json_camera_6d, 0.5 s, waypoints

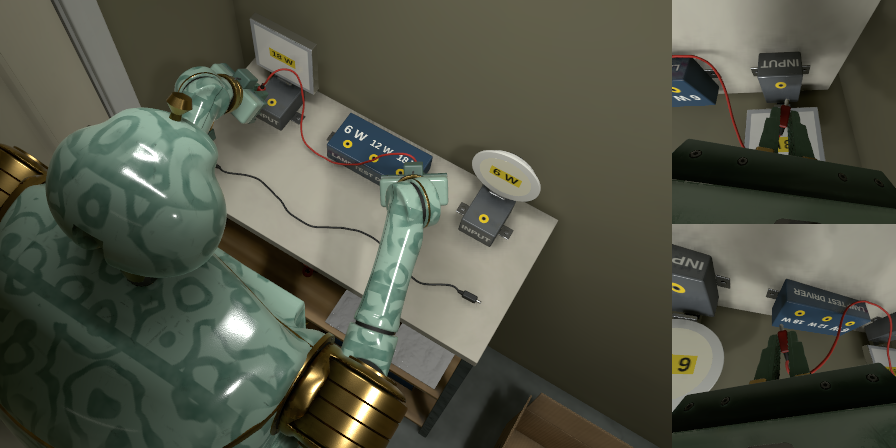R 143 -81 1342, 12 -25 96, -99 3 13, 12. L -150 -251 1425, 34 -19 92, -71 -69 12, 12. Base. Camera 2166, 0 -42 -91
{"right": {"position": [0.143, -0.081, 1.342], "rotation": [0.057, 0.968, 0.243, -0.991, 0.025, 0.133], "gripper": 0.012}, "left": {"position": [-0.150, -0.251, 1.425], "rotation": [-0.617, 0.695, 0.370, -0.708, -0.695, 0.125], "gripper": 0.012}, "base": [0.000, 0.000, 0.000]}

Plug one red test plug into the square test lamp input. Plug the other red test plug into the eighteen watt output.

{"right": {"position": [0.122, -0.105, 1.374], "rotation": [-0.112, 0.876, 0.468, -0.980, -0.174, 0.091], "gripper": 0.000}, "left": {"position": [-0.137, -0.256, 1.448], "rotation": [-0.332, 0.803, 0.495, -0.852, -0.481, 0.208], "gripper": 0.000}, "base": [0.000, 0.000, 0.000]}
